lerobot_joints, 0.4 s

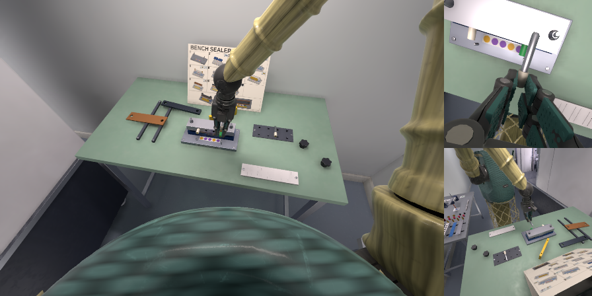R joints 138 10 29 120 -47 -30 73, 611 -27 151, 2 9 -100, -24 -97 -9, 13. Torso joints 716. Base. Head -3 54. Camera 124 -4 695, 59 -3 -81, -5 -100 0
{"j1.pos": 137.6, "j2.pos": 9.7, "j3.pos": 29.2, "j4.pos": 120.2, "j5.pos": -47.4, "j6.pos": -29.6, "j7.pos": 72.8, "grip.pos": 12, "t1.pos": 715.7, "forward.pos": 0.0, "left.pos": 0.0, "turn_left.pos": 0.0, "pan.pos": -3.1, "tilt.pos": 53.9}

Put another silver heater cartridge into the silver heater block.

{"j1.pos": 136.6, "j2.pos": 0.1, "j3.pos": 34.4, "j4.pos": 115.8, "j5.pos": -43.4, "j6.pos": -33.8, "j7.pos": 78.2, "grip.pos": 8, "t1.pos": 714.2, "forward.pos": 0.1, "left.pos": 0.1, "turn_left.pos": 0.0, "pan.pos": -3.1, "tilt.pos": 53.9}
